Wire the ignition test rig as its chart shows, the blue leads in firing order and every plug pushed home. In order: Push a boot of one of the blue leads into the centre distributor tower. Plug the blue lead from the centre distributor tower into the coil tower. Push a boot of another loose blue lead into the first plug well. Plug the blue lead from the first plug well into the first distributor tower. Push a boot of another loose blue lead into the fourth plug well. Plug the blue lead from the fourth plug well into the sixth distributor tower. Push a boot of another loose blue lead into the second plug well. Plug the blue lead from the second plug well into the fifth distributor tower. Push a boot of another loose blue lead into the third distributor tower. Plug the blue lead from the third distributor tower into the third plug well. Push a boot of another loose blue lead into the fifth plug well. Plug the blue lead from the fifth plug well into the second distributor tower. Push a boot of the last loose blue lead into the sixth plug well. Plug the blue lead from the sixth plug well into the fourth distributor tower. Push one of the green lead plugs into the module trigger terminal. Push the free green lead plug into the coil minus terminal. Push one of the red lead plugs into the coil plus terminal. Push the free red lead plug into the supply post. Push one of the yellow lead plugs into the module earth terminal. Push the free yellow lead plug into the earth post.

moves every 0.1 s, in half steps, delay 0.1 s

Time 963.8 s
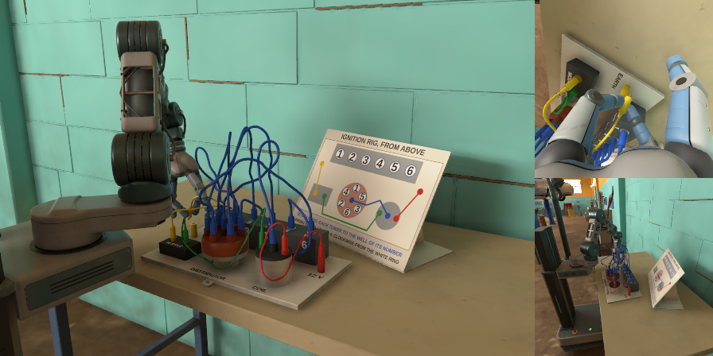C516 R445612582527591469576500565007t500488657i598500656m500514658r402500655e426505552

R507506491489500489500
R505508492
R502504496498500498500
hold
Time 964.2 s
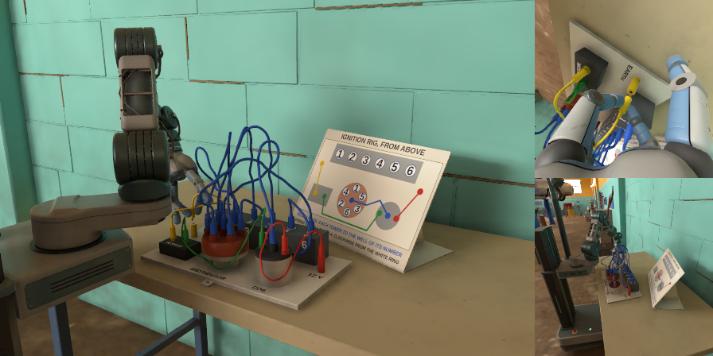C516 R446612579533586462576500565007t500488657i598500656m500514658r402500655e424506555

hold
hold
hold
R500504500
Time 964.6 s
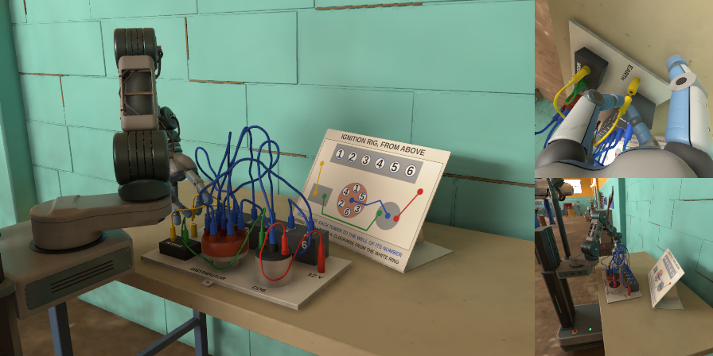C516 R446612579534586461576500565007t500488657i598500656m500514658r402500655e424506556

R500508498
R502508498
R502506500
R500506500
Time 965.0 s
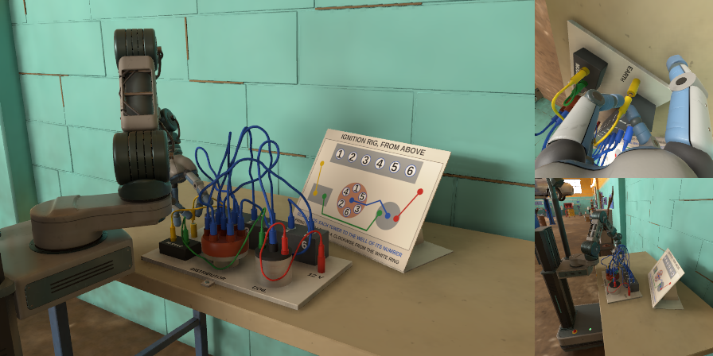C516 R446614579534586461576500565007t500488657i598500656m500514658r402500655e424507556

R500506500
R500504500
hold
hold
